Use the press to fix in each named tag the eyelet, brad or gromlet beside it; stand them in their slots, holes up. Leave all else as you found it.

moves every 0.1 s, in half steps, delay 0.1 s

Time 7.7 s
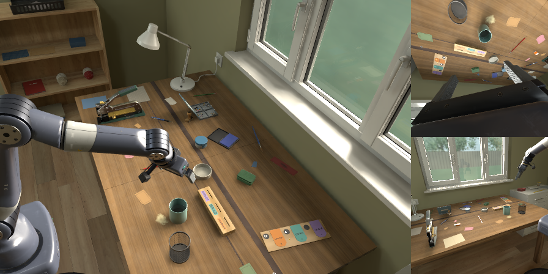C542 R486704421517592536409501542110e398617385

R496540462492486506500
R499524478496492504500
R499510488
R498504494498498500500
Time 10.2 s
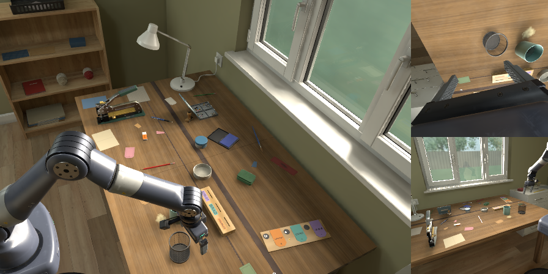C542 R503744389506600508449496586110e428640381

R526554455490534510500
R522546461492528508500
R513532475494520504500
R507520484496512502500
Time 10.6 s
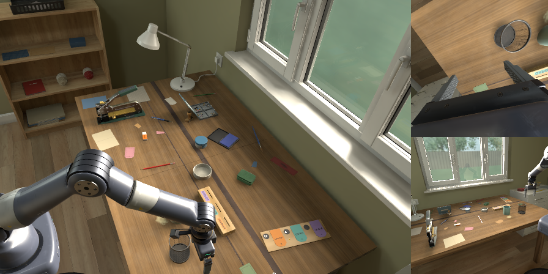C542 R508755381500600500470500595110e436651379

R502506492
hold
R498498500500500500500
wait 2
B505500500
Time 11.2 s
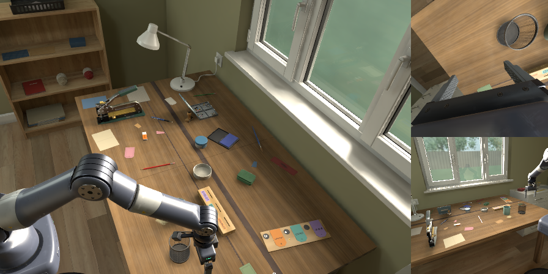C542 R509756381500600500471500596110e437652379

B512501499
B522501499
B530501499
B538501498
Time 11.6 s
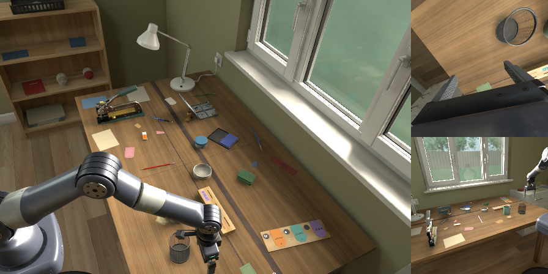C542 R516756385500600500471500596110e444652383

R500500500 B545502497
B552502497
B558503497
B563503497
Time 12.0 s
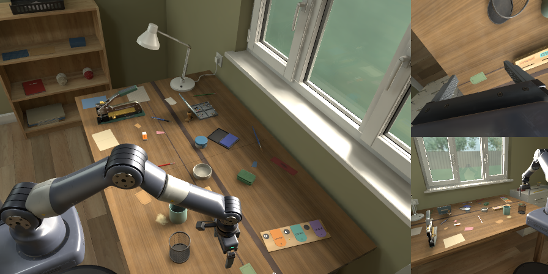C542 R532756393500600500472500596110e463652393

B566503497
B569503497
B569503497
B568502497
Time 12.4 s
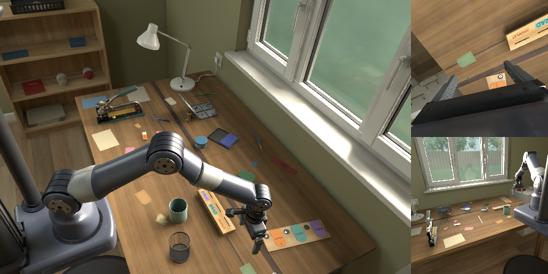C542 R561756408500600500473500596110e489652408

B568502496
B567503496
B562503497
B558502497
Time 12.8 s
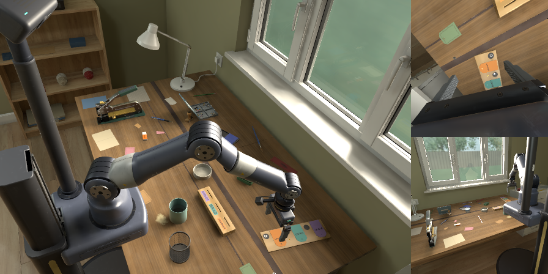C542 R586756421500600500474500596110e514652421

B552502497
B546502498
B538502499
B531501499
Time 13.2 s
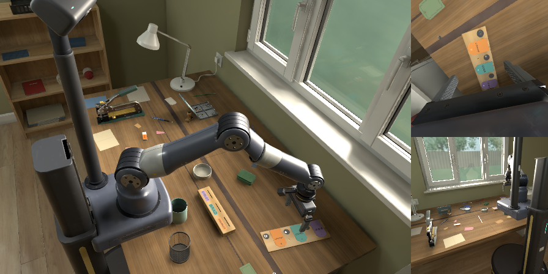C542 R603756430500600500474500597110e531652430

B522501499
B513501499
hold
hold
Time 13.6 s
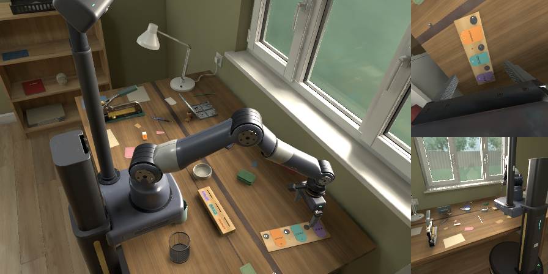C542 R609756433500600500475500597110e537652433

hold
hold
R498516500
R496536498
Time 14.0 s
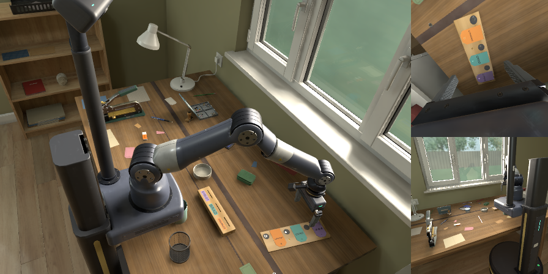C542 R609756432500600500475500597110e538653433

R494560498
R492576498
R492580498
R494570498
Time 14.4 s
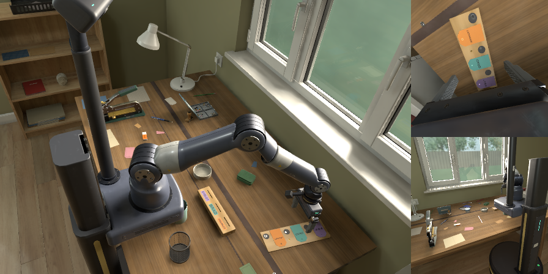C542 R608771432499600500475500597110e542661433

R496550500
R496528500
R496512500
R496506500
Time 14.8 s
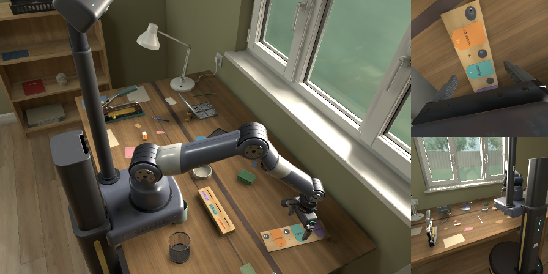C542 R607781432499600500475500597110e544666433

hold
hold
hold
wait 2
R502512496
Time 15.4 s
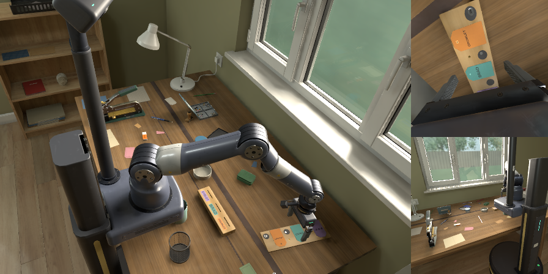C542 R607781432500600500475500597110e544666433

R504526494
R502536494
R502538494
R500534496
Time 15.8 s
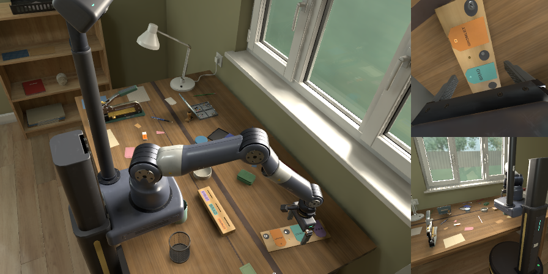C542 R608789430499600500475500597110e546672432

R500526500
R498520500
R500514500
R500508500
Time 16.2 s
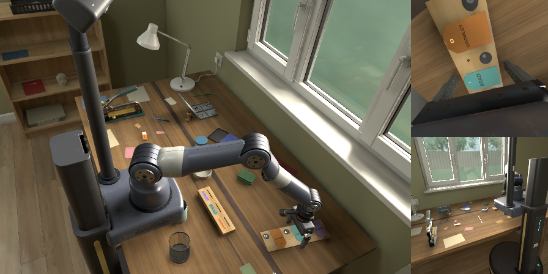C542 R609794430500600500475500597110e547676432

R498502500
hold
hold
R498498500500500498460
R498498500500500500460
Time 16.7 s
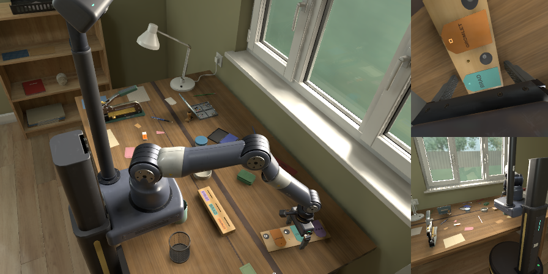C542 R608794430500600500475500597109e547677432

R498498500500500500460
R498498500500500500460
R498498500500500500490
R498498500500500500490
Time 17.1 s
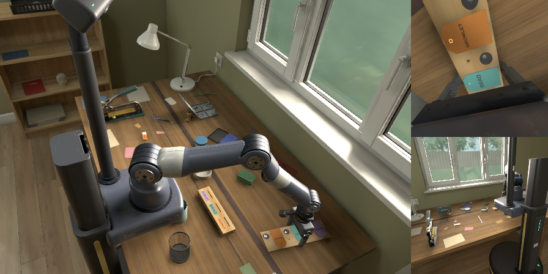C542 R608794431500600500475500597091e547677432

R498498500500500500490
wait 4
R498486500
R498472500
R494460504
R483458513
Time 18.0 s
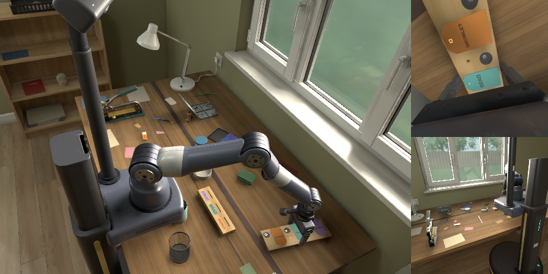C542 R608789431500600500475500597091e546673432

R465460531
R446466544500502500500
R436470549
R434470553
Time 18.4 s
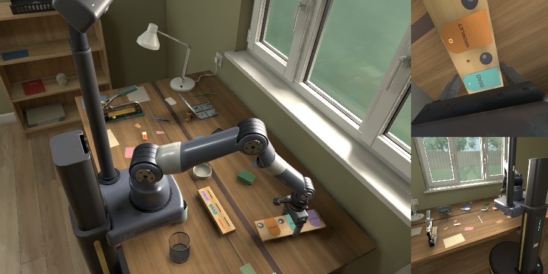C542 R596781441500600500476500597091e541660437

R436470553500502500500
R434470553
R434472551
R434472551
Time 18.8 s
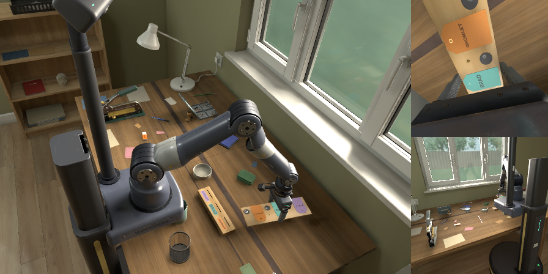C542 R582775452500600500477500597091e534648444

R436472553
R436470553500502500500
R434470551
R436470551
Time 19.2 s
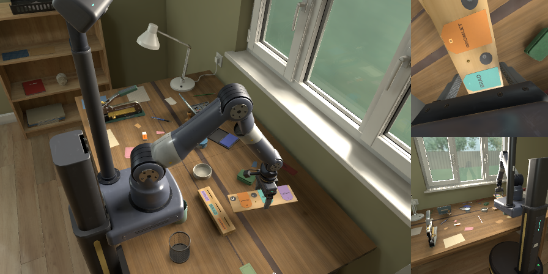C542 R568769464501600499477501597091e526639452

R436468551502502502500
R436468551
R436468551
R436466551500502500500
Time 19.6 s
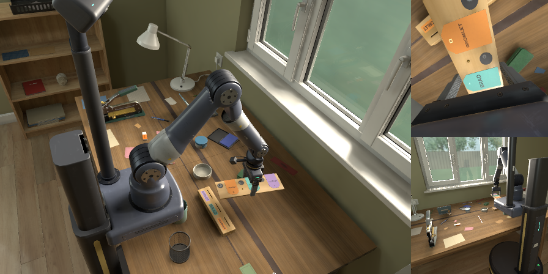C542 R556763474500600500478500598091e516631458

R438466549
R436464549
R438464549
R440464549500502500500
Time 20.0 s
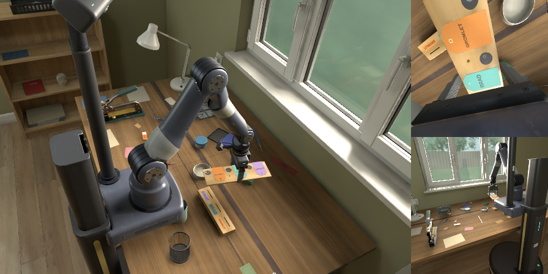C542 R542756485500600500479500598091e504624462

R440464549
R438464549
R438464551
R438466551
